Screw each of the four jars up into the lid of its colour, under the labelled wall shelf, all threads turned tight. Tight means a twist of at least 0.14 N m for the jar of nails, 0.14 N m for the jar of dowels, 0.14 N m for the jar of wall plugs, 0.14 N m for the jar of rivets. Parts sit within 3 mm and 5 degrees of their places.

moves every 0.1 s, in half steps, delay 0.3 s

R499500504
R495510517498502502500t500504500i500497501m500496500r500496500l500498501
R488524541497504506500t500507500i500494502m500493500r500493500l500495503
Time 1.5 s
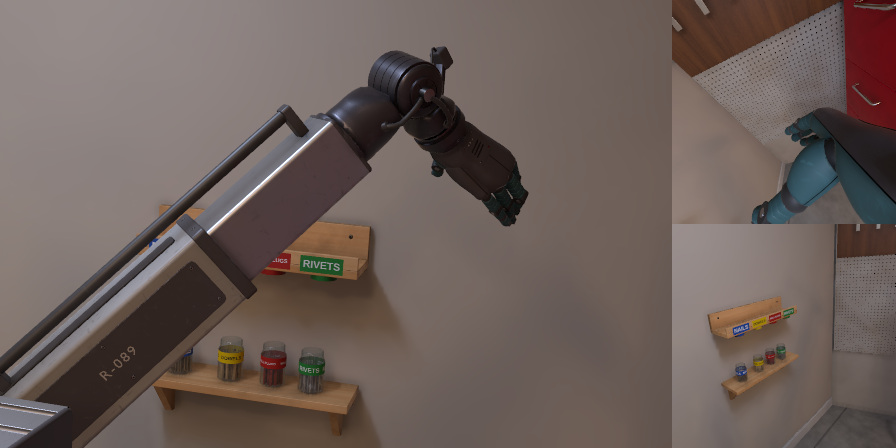C510 R550538543505555583593528476093t515490622i521603619m504605623r487605619l472601598e503523500

R477540567494506509500t500510500i500491503m500490500r500490500l500493504
R468550584493508509500t500510500i500490503m500489500r500490500l500494503
R459554593493510509500t500509501i500496501m500497500r500495500
R455554592493510507500t500501500r500501500l501500500
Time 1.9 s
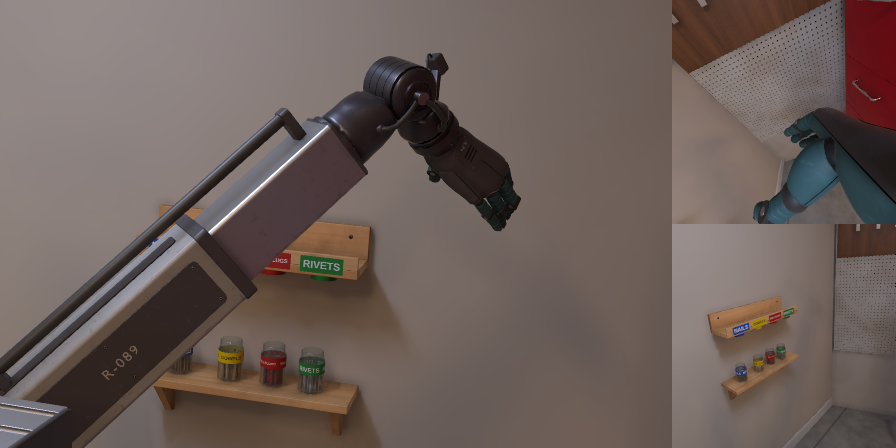C510 R547543551506557582591531473086t515497622i521598621m504599623r488598620l472597601e501526508

R449552589491510505500t500501500i500499500m500498500r500499500l501498501
R446550587491510505500t500507500i500494501m500496500r500498500
R437548589491510503500t501521499i499488502m500492500
R427550592492510499500t500500499i500499500m500499500r500499500
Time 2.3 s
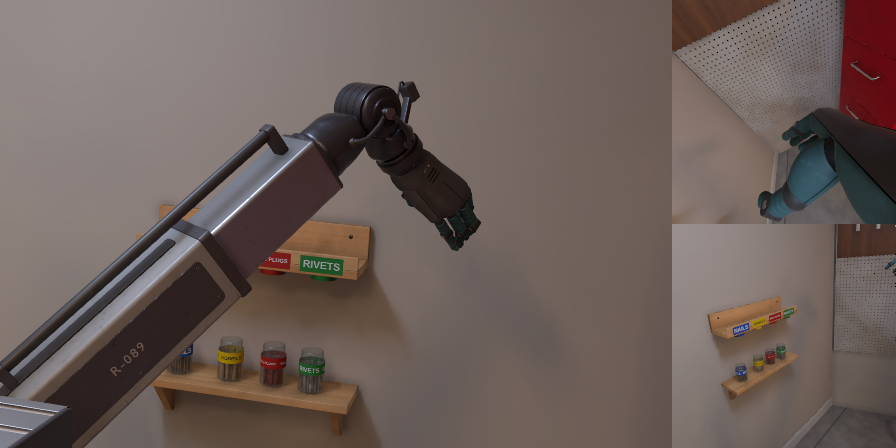C510 R538555570509562578587533464076t515503622i521593622m504594623r488595620l472594602e492533527

R421546587494510497500
R423540577495508495500i500506499
R419536574495508493500t500495500
R411534573497508491500
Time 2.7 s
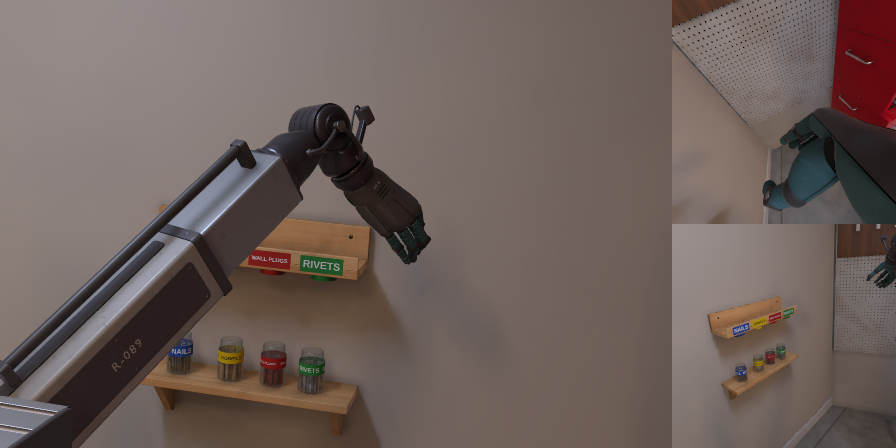C510 R523565588515566574584531455065t515509622i521588623m504590623r488592620l473592603e477541546

R399532573500508488500
R394528568502508486500
R395522560502506486500
R399518553504504486500
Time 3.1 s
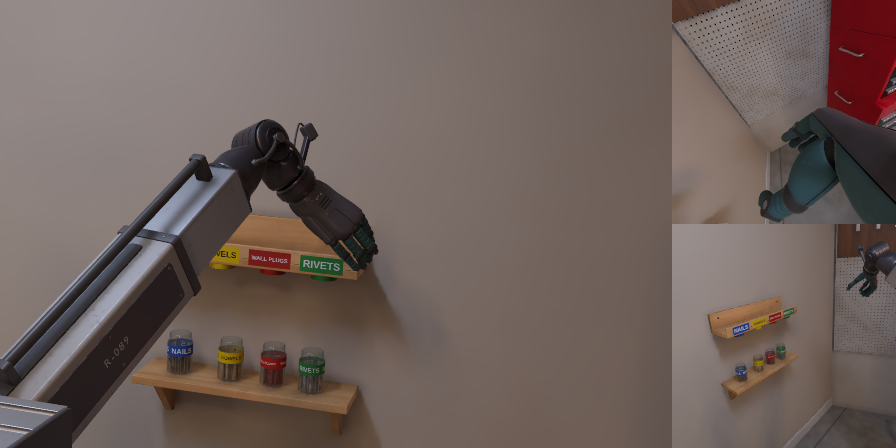C510 R504573603525566571583523449071t515505622i521591622m504591623r488592620l473592603e457549561

R395514546506504485500
R386510545509502481500
R382506540511500480500
R385502534513498482500
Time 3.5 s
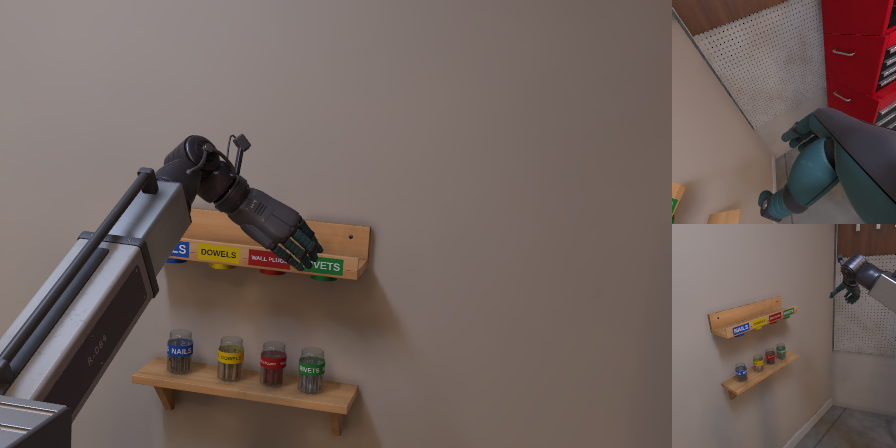C510 R481577615536560571582515445071t515504622i521591622m504591623r488592620l473592603e434557571

R386500527515498482500
R385498520517496482500
R382496516517494482500
R381492510519494483500
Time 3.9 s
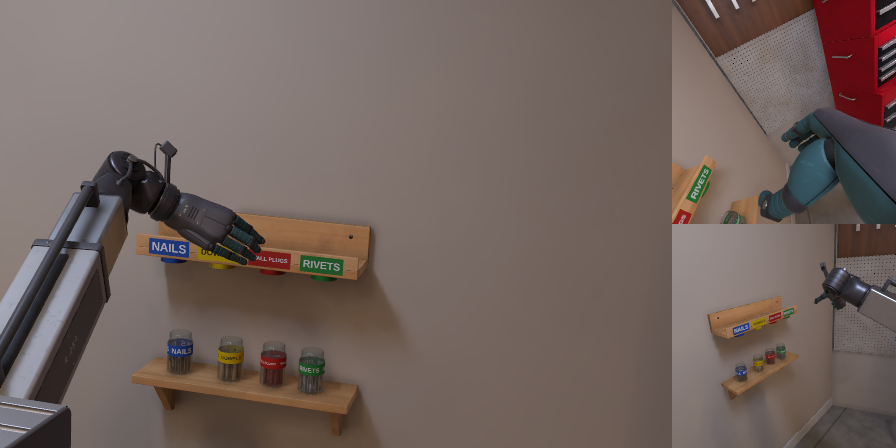C510 R456576622544547576584508446071t515504622i521591622m504591623r488592620l473592603e410564575

R388492505521492483500
R392492501521492485500
R401490497520492487500
R400488492520490487500
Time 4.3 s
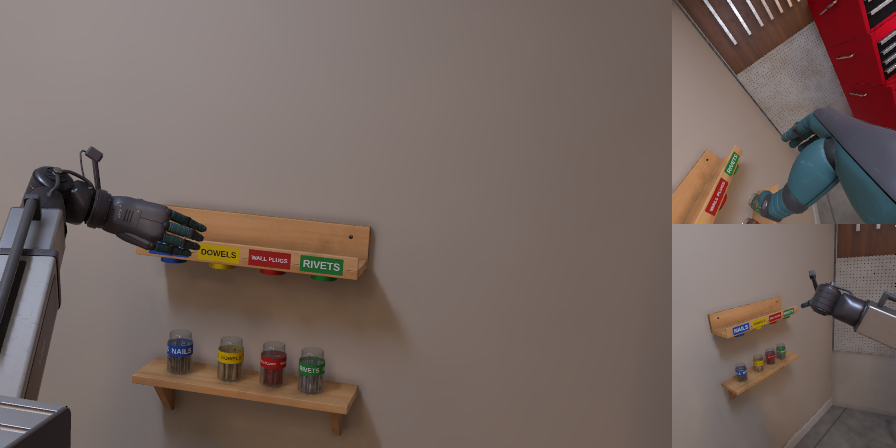C510 R429574624546529584587503451071t515504622i521591622m504591623r488592620l473592603e387571573

R405488489520488487500
R415490487518490489500
R431492487515492492500
R443492489513492494500
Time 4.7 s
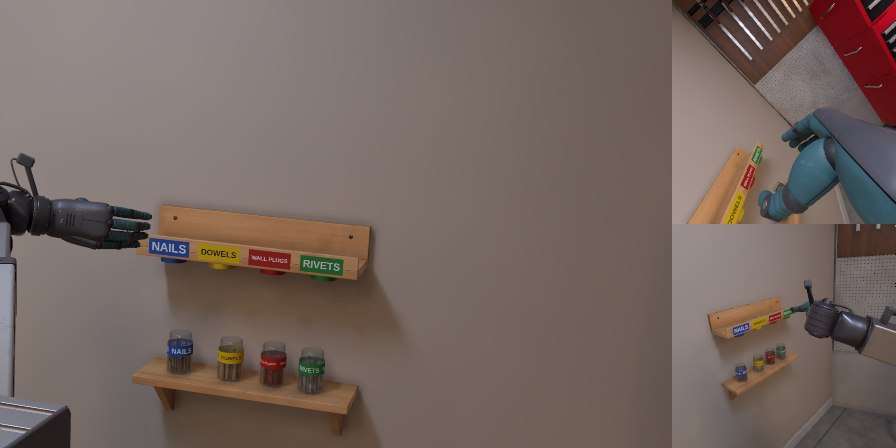C510 R407571623542511590590501457071t515504622i521591622m504591623r488592620l473592603e370577567

R465494492509494495500
R486498498
hold
hold
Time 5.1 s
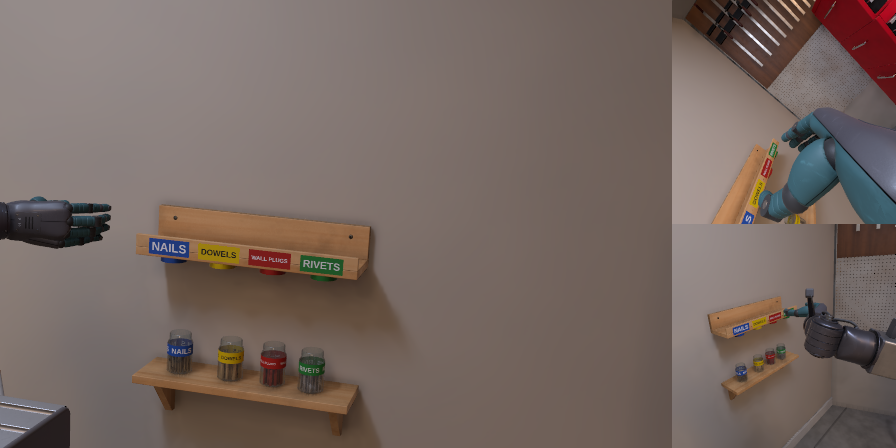C510 R394569620538500592592500462071t515504622i521591622m504591623r488592620l473592603e360580563

hold
hold
hold
R508500503
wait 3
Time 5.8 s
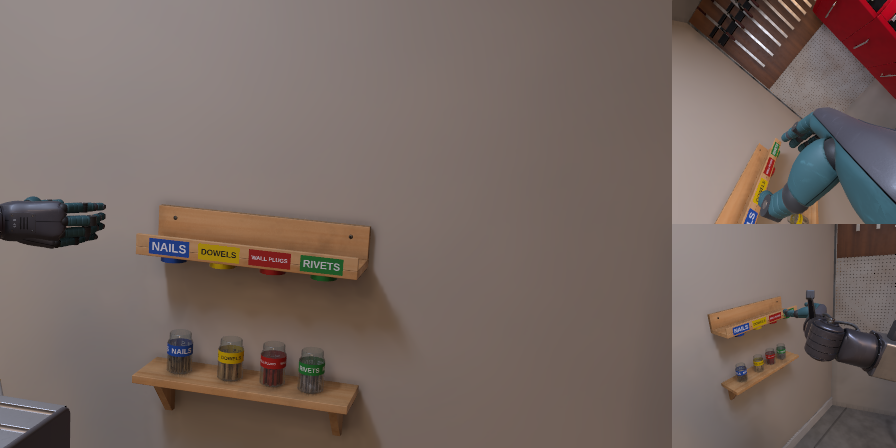C510 R393569620538500593593500462071t515504622i521591622m504591623r488592620l473592603e360580563

R502502502
R502506502
R504512503e498512500
R504518503e500518500
R504526503e500526500
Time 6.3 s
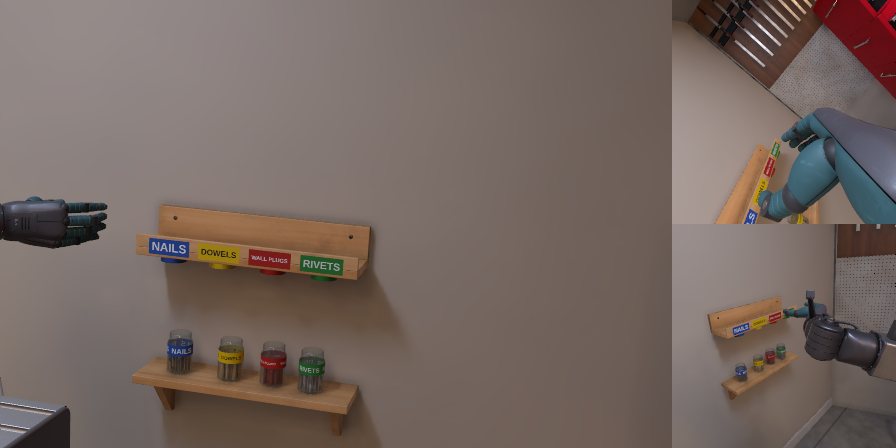C510 R394569620538500593593500462071t515504622i521591622m504591623r488592620l473592603e360580563

R504534501e500532498
R504540501e500538498
R502548502e500546498
R502550502e500548500
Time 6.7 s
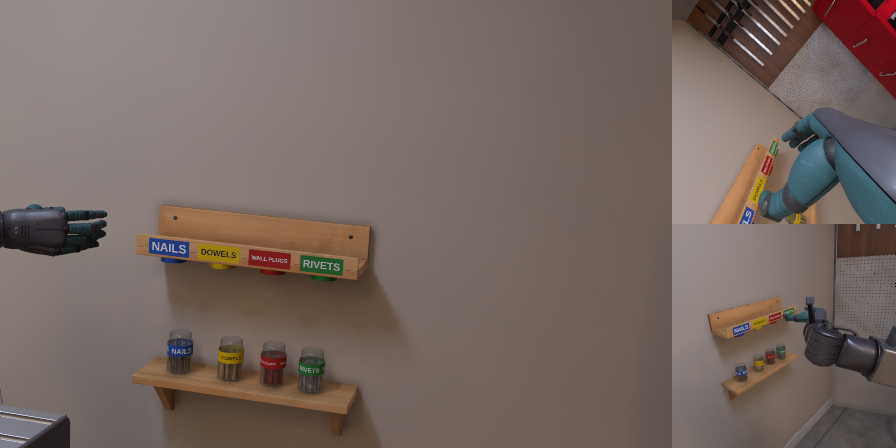C510 R394574620538500593593500462071t515504622i521591622m504591623r488592620l473592603e361586563

R504546501e500546498
R504544501e500544498
R504546503e500546500
R502544502e500544500
